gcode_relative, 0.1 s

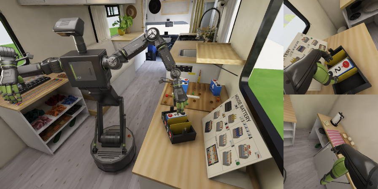R 381 -213 382, 0 -1 -100, 92 39 0, 96, tips 15 -12 123, 21 106 124, 4 106 125, -13 107 122, -28 104 102. L 253 638 165, 0 1 -100, -98 -21 0, 59, tips 15 -10 124, 24 -84 126, 6 -84 126, -10 -40 66, -21 -39 59. Base. Camera 910 485 726, -82 -9 -56, -6 100 -7

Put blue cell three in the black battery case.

T2 G91 G1 X-7.2 Y2.0 Z-0.3 A0.0 B0.0 C-3.4 S54.0
T2 M100 (thumb) 0.0 -1.4 -0.5
T2 M100 (middle) 0.0 1.3 -0.5
